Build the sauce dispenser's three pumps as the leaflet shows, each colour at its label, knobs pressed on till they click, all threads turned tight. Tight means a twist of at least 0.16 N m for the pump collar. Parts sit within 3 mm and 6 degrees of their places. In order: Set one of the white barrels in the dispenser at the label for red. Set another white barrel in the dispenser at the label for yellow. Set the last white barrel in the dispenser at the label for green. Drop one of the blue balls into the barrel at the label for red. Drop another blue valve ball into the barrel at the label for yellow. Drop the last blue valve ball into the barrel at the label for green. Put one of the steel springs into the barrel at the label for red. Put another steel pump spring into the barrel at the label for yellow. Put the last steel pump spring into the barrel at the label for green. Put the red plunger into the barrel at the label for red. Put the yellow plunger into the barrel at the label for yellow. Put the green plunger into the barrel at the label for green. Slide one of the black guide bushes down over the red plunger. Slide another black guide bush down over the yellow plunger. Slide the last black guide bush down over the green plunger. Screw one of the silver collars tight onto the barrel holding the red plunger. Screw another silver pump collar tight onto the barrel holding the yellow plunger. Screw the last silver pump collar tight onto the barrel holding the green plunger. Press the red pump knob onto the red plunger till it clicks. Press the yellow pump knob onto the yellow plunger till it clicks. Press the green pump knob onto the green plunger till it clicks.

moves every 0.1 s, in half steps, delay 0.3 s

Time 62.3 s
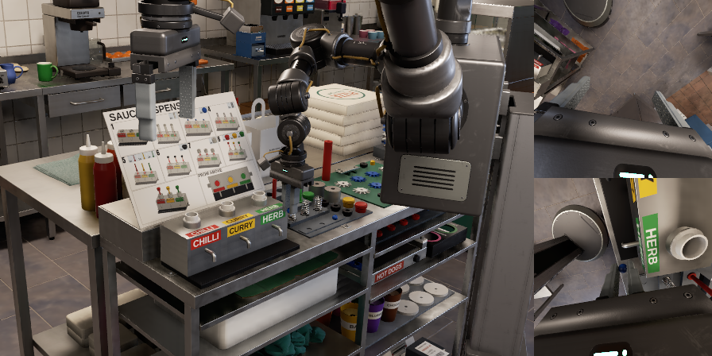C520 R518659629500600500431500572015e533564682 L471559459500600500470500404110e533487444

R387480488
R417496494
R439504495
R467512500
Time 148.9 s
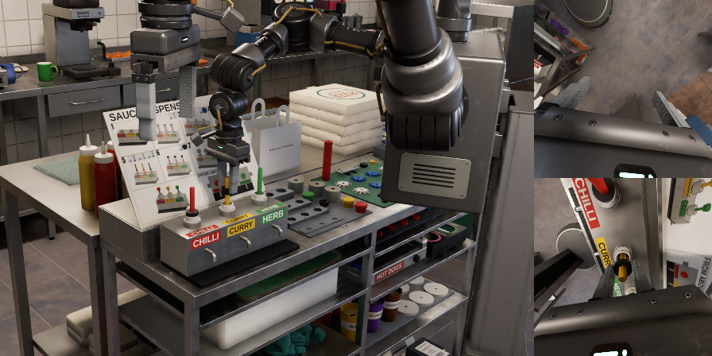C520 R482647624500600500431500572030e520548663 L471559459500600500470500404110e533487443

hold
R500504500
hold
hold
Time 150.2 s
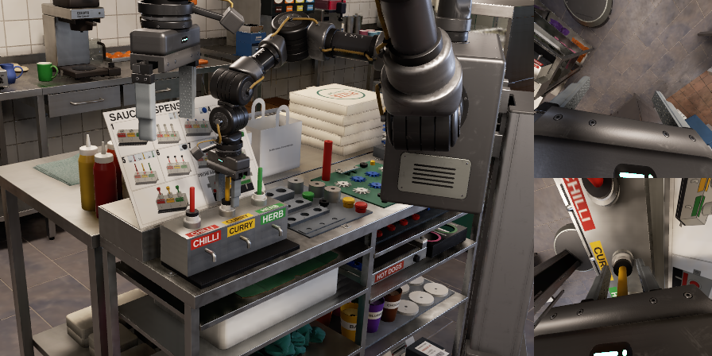C520 R482654624500600500431500572045e519554662 L471559459500600500470500404110e533487443

R507404506
R530420528
R557456553
R579504578
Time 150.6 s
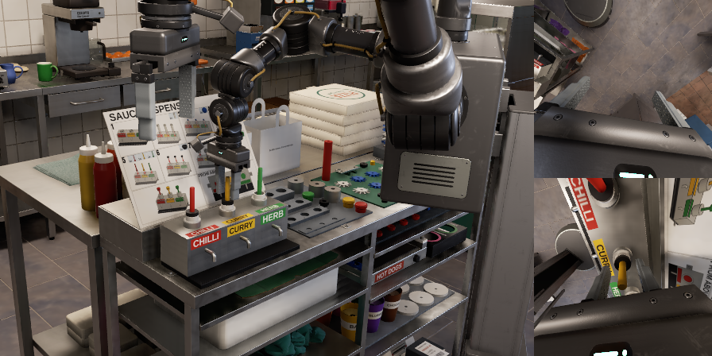C520 R482646624500600500431500572045e520548663 L471559459500600500471500404110e533487443

R589536590
R597560599e574532593
R599564597e582536591
R598564595e586538584
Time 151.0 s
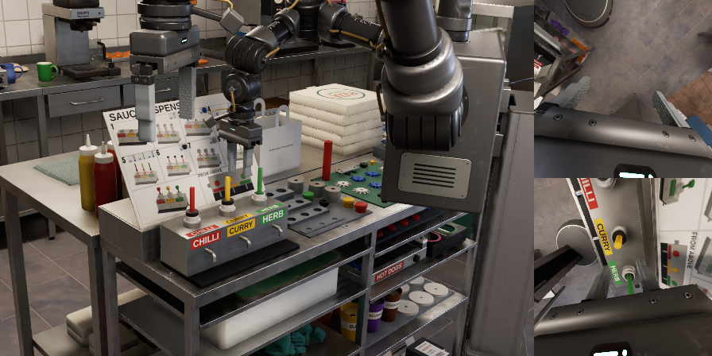C520 R490636632499600500431499572045e528541673 L471559459500600500470500404110e533487443

R593558587
R588556584
R586554586500500500503e607556568
R586556592e614554562
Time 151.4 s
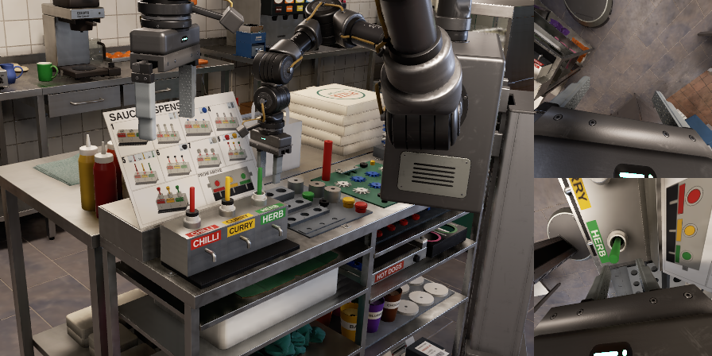C520 R510648651500600500431500572045e544548691 L471559460500600500470500404110e533487443

R588560603e624552556
R584562610
R579562611
R572556609e606536521
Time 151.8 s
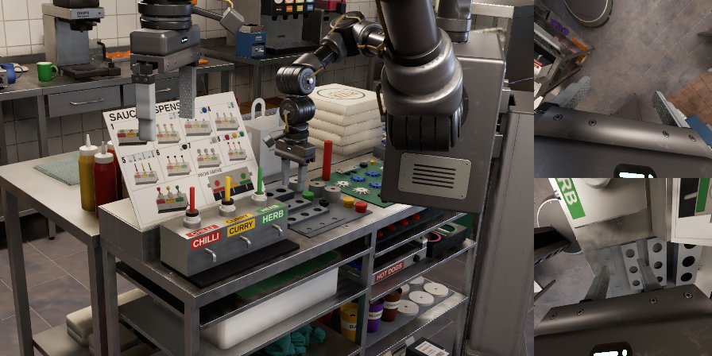C520 R527659668500600500431500572048e564558705 L471559459500600500470500404110e533487443

R563550602
R549540584
R533532566
R518520542
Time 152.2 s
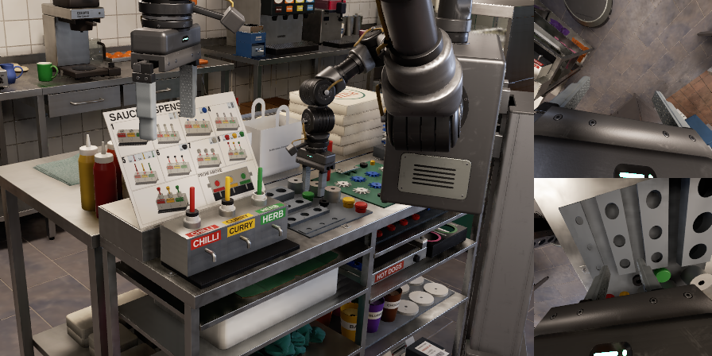C520 R542671690500600499431500572048e587565711 L471559459500600500470500404110e533487443

R512512526
R505504512
hold
R500500500
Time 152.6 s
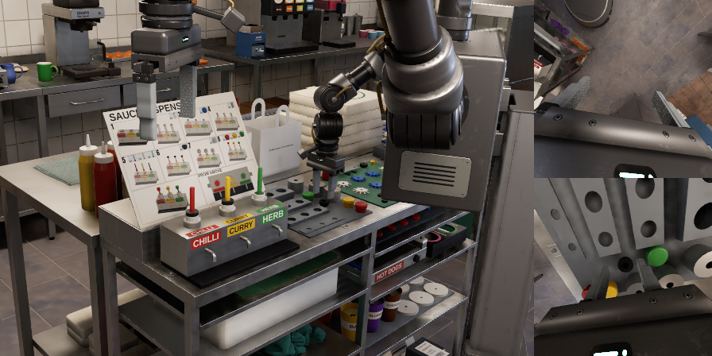C520 R550678703500600499431500572048e596568712 L471559460500600500470500404110e533487443

hold
hold
R500510500e500512500 Le502506507
R500520500
R502526499
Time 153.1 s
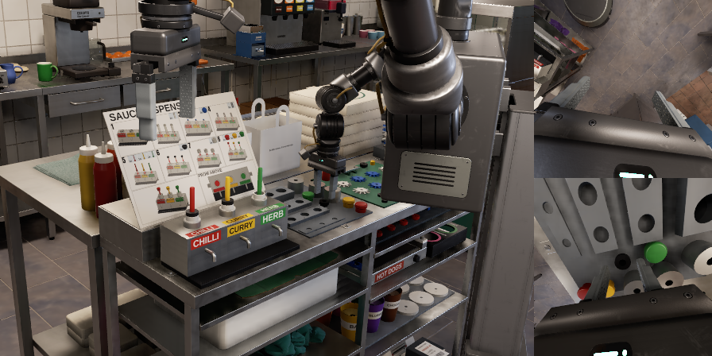C520 R551678705500600500431500572048e597568712 L471559459500600500470500404110e533487443

R500524500
R502522500
R500516498
R500508498
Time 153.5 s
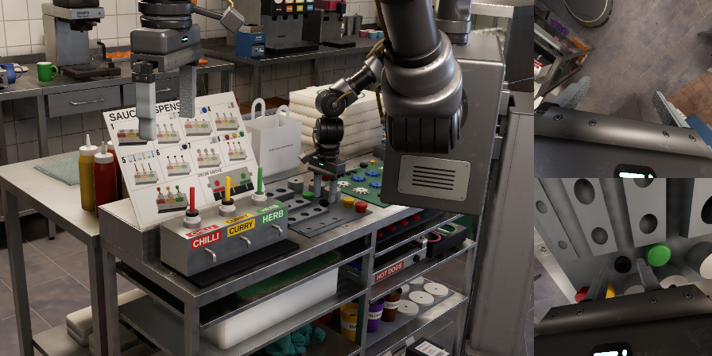C520 R551682705500600500431500572048e596571712 L471559459500600500470500404110e533488444

hold
hold
R500500500500500500479
hold
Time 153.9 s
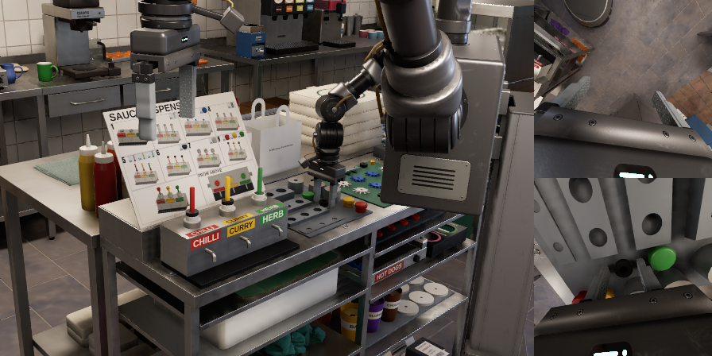C520 R551685705500600500431500572048e595572712 L471559459500600500470500404110e533487443

hold
hold
hold
hold
R500484500500500500496
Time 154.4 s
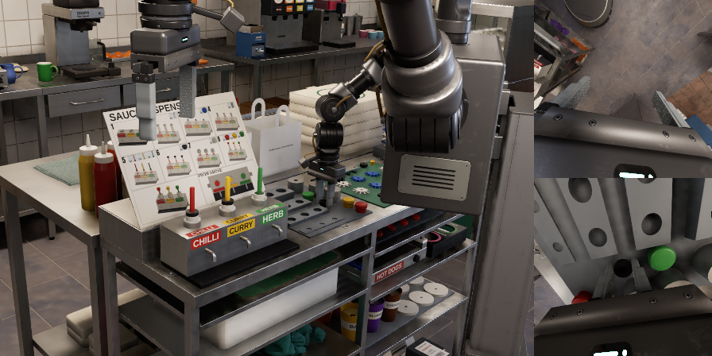C520 R551685705500600500431500572030e595572712 L471559459500600500470500404110e533488443

R499466498
R486440482
R472422462
R453416441
R440420425
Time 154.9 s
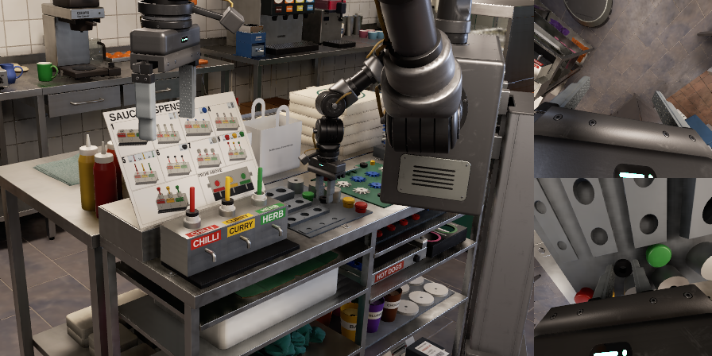C520 R551681705500600500431500572030e596571712 L471559460500600500470500404110e533488443

R429422412e421468493
R428424408
R430428410
R432430411
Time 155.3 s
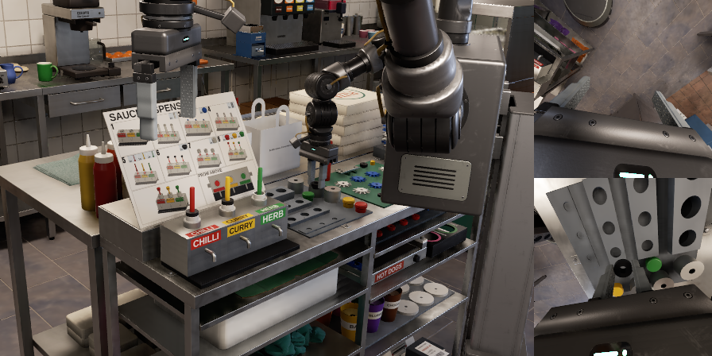C520 R541665693499600500431499572030e592566712 L471559459500600500470500404110e533487443

R433430413e405456468
R433428413e402436457
R430424410e397416443
R430424410e403418434
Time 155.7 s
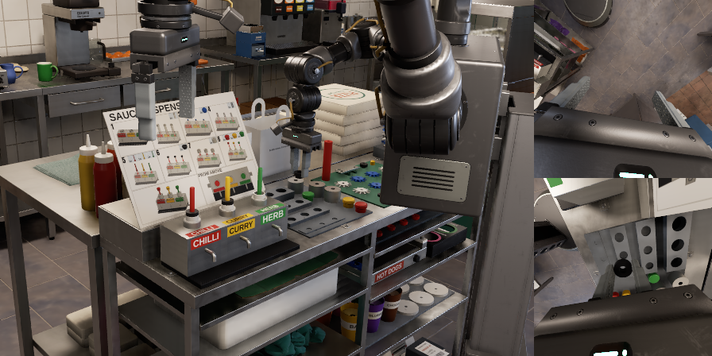C520 R528651675500600500431500572030e575559709 L471559459500600500471500404110e533488444

R431428413e415434435
R441438421e432450442
R452448436e446454445
R464460454e462452453
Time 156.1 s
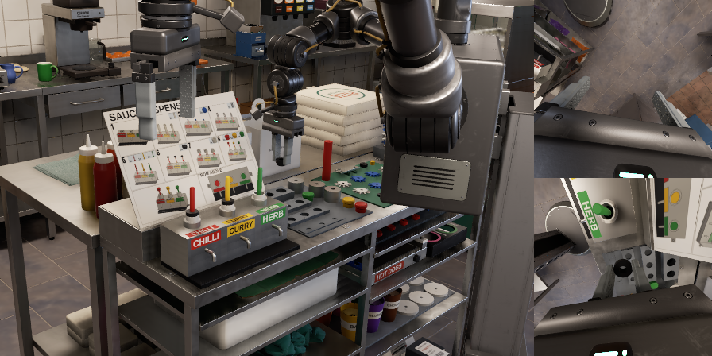C520 R514636658500600500431500572030e556545699 L471559459500600500470500404110e533487443

R476474471e477464467
R486484482
R494492492
hold
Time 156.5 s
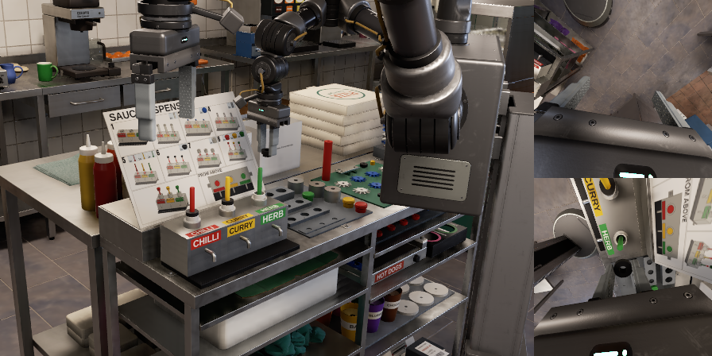C520 R505626646500600500431500572030e544535688 L471559459500600500470500404110e533488443

hold
hold
hold
hold
hold
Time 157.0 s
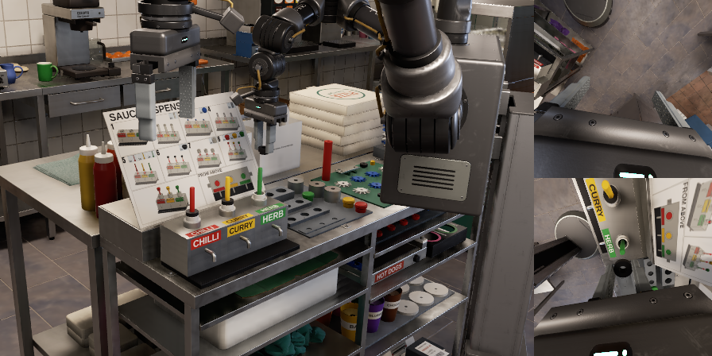C520 R503625644500600500431500572030e543532685 L471559459500600500470500404110e533488443

R495518497
R490536491
R490546491
R491540494
R495534497
R499526498
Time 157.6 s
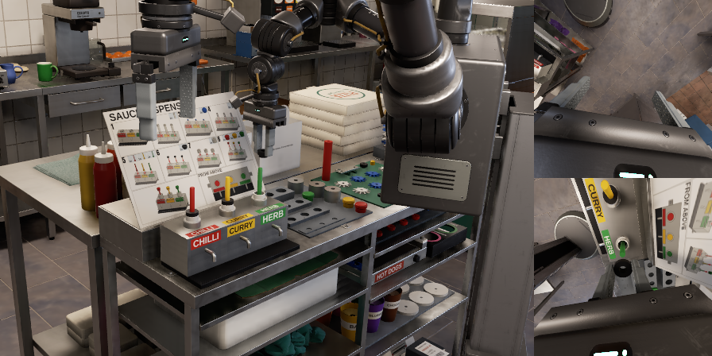C520 R503628644500600500431500572030e541535685 L471559459500600500470500404110e533488443

R502514500
R502504500
hold
hold
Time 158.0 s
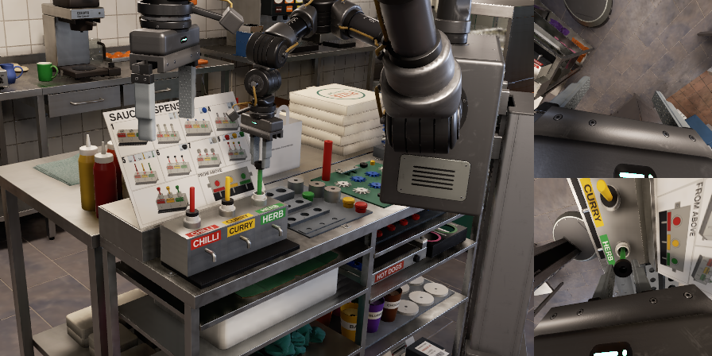C520 R501635643500600500431500572030e538540684 L471559459500600500470500404110e533488443

R500518500
R500536500
R500556500
R500562502
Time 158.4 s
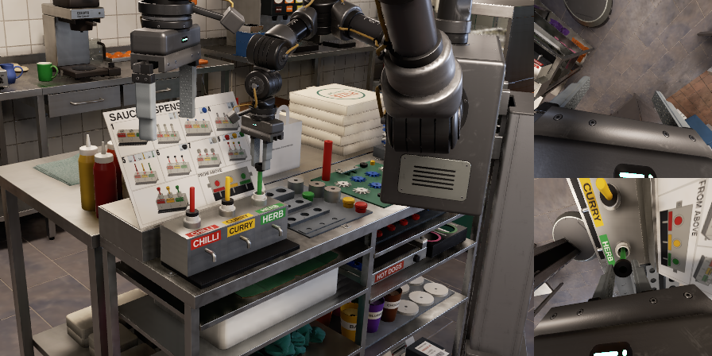C520 R502636643500600500431500572030e538540684 L471559459500600500470500404110e533488443

R500562502
R500552502
R500538500
R502524500e492512492
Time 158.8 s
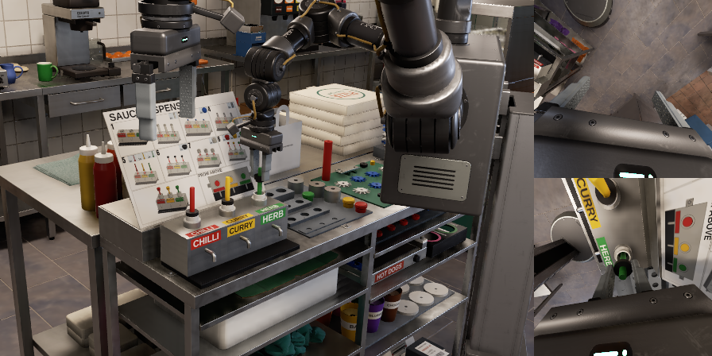C520 R501645643500600500431500572030e536547684 L471559459500600500470500404110e533488443

R502512500
hold
hold
hold
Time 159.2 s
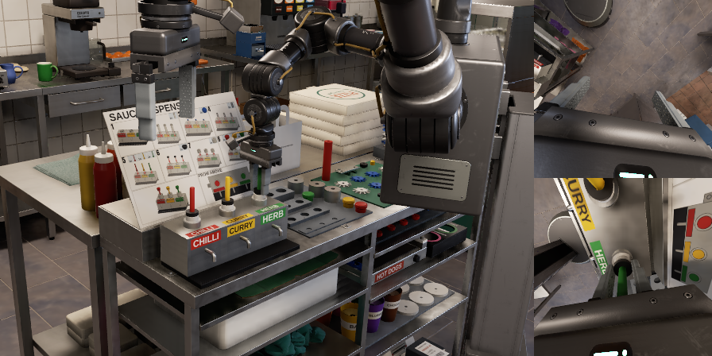C520 R501653643500600500431500572030e535552683 L471559459500600500470500404110e533487443

R500502500
R500500500500500500515
hold
hold
hold
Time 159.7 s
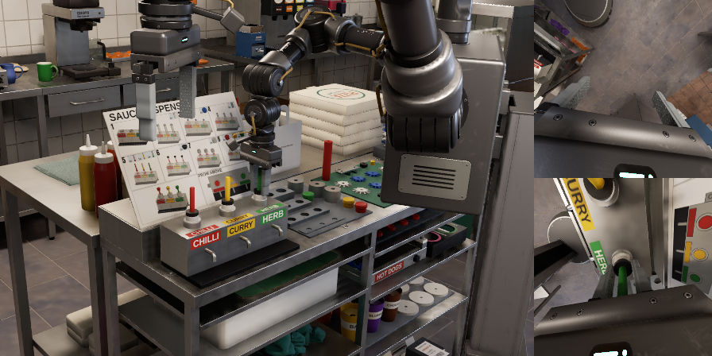C520 R501653643500600500431500572030e535552683 L471559459500600500470500404110e533487443

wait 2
R502496500
R502482500
R500460500
R500424500
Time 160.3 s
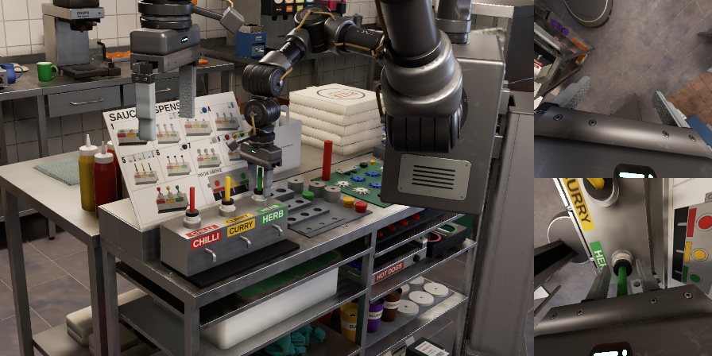C520 R501653643500600500431500572045e535552683 L471559459500600500470500404110e533487443

R505402503500500500503
R527420525
R551464552500502498506
R557510586500504498500
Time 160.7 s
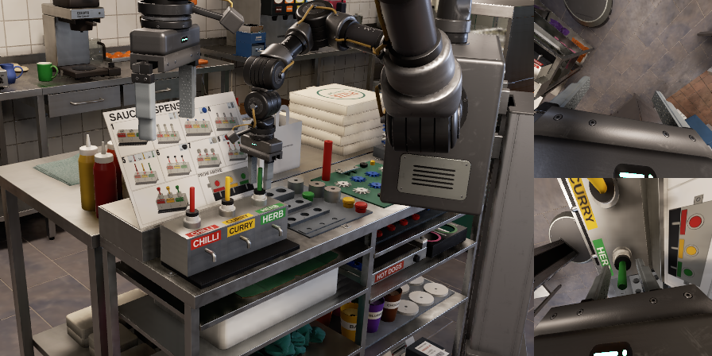C520 R501646643500600500431500572045e536547684 L471559459500600500470500404110e533487443

R550538612500504498504e580524566
R546560629500504500500e585536563
R542564634500504500503
R533562630500504500500e582558552
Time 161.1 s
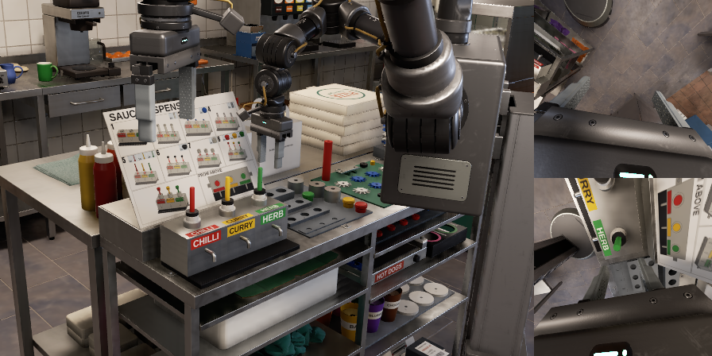C520 R509636652500600500432500573051e547541692 L471559459500600500470500404110e533487443

R524556626500504500503
R525552624
R528552627502504500504
R531556632
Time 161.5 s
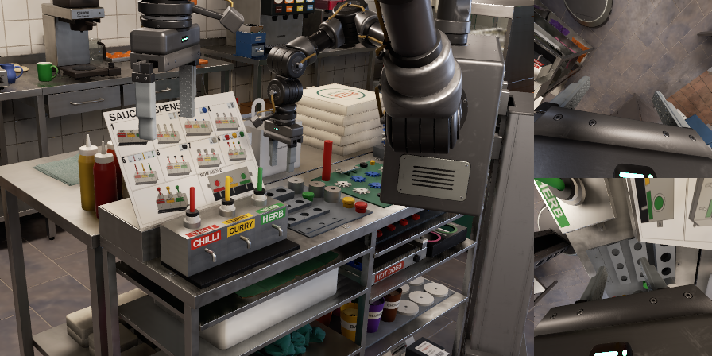C520 R517648677500600500434500575058e563550703 L471559460500600500470500404110e533488444

R532562636502504500503e534544513
R531560632
R529554621500504500500
R521542596
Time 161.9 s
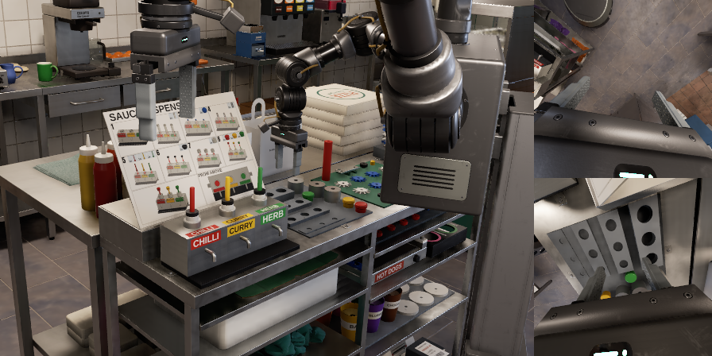C520 R522659702500600500435500576065e574558708 L471559459500600500470500404110e533487443

R514532574502502500500
R507520547e497524495
R503512528e499520498
R503506513
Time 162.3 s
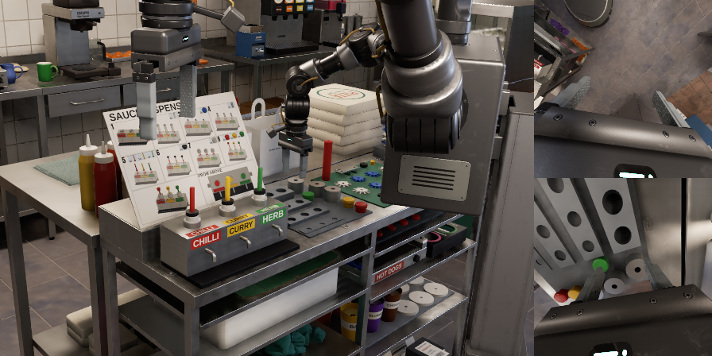C520 R528670726501600499437501578068e576565709 L471559460500600500470500404110e533488444

R501502504
hold
hold
hold
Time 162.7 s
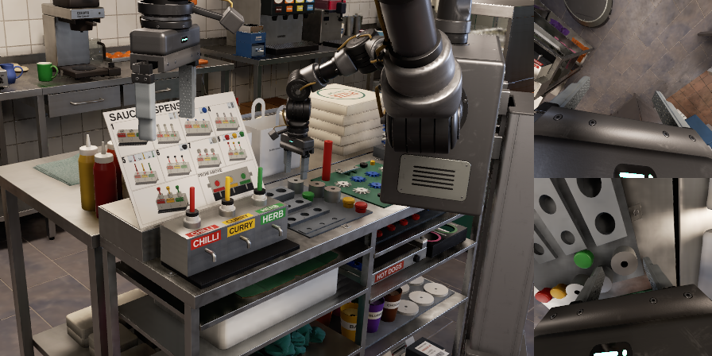C520 R530673733500600500437500578068e575569708 L471559459500600500470500404110e533487443

R502514500
R503528503
R503538503
R501534502
R501530502
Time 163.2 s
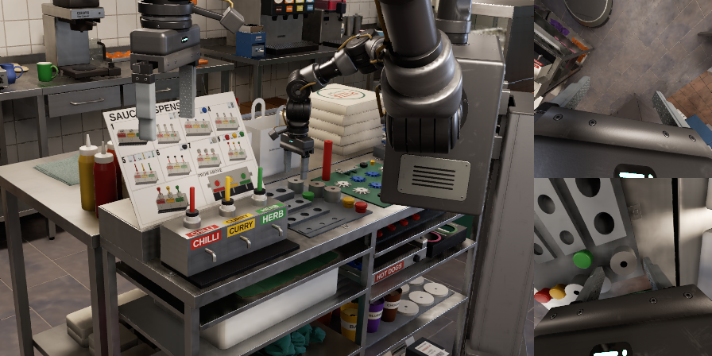C520 R529673733500600500437500578068e575569708 L471559459500600500470500404110e533488443

R500520500
R500510500
hold
R502500500
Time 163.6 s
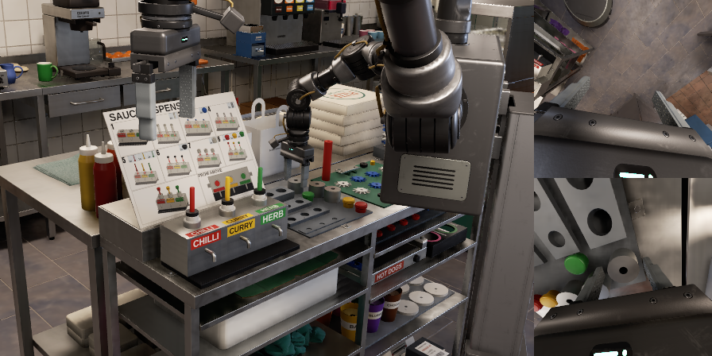C520 R530680734500600500437500578068e573574707 L471559460500600500470500404110e533488443

R500500500500500500479
hold
hold
hold
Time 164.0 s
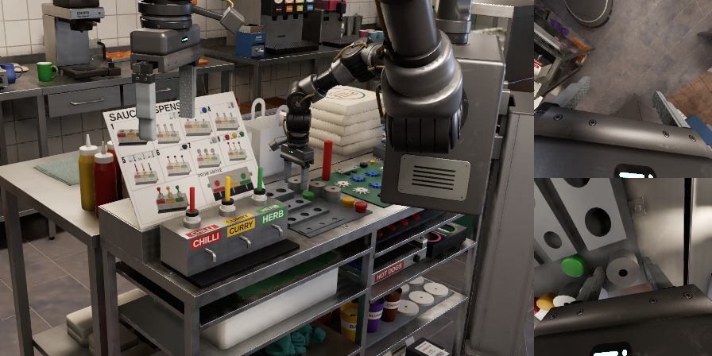C520 R530682734500600500437500578068e572575707 L471559459500600500470500404110e533488443

hold
R500500498500500500494
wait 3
R500482500
R500458500
R500418500
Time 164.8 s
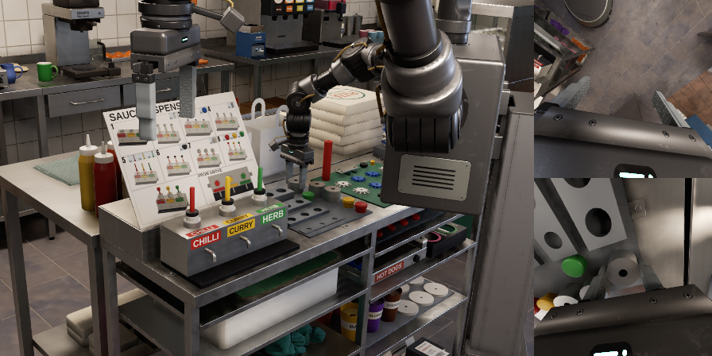C520 R530682733500600500437500578051e572575707 L471559459500600500470500404110e533488443

R501388494
R498374467
R494386435
R482414401
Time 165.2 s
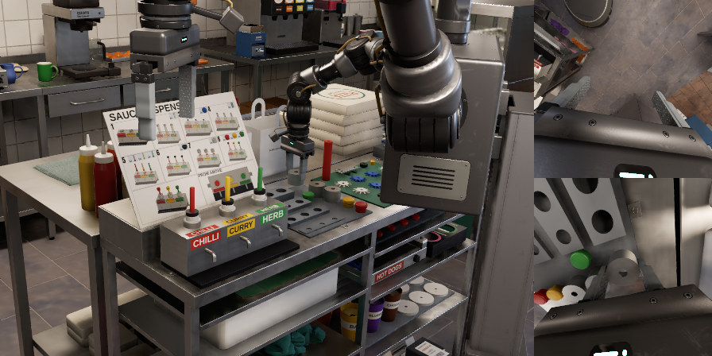C520 R530672734500600500437500578051e575570708 L471559460500600500470500404110e533488443

R469442379
R453460368
R442466370e442478483
R434468368e425478477
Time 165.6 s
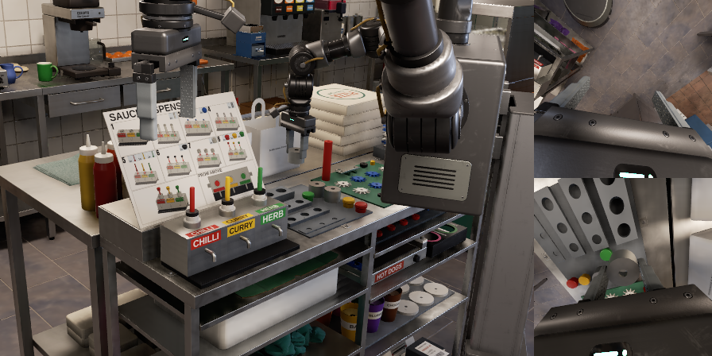C520 R528652720500600501437499578051e583559711 L471559459500600500470500404110e533487443

R430468369e411468467
R426464368e402460457
R424460369e398460447
R426460374e402460440
